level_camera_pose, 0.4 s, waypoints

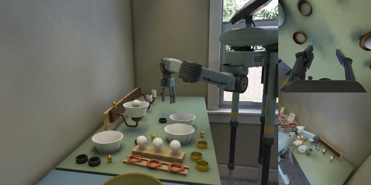R 174 354 1373, 0 100 0, -69 0 73, 70. Base. Camera 454, -1 21 98, 100 5 0
R543589593500600500431500573070 B500500500

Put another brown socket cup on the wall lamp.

R557600569500600500419500559070
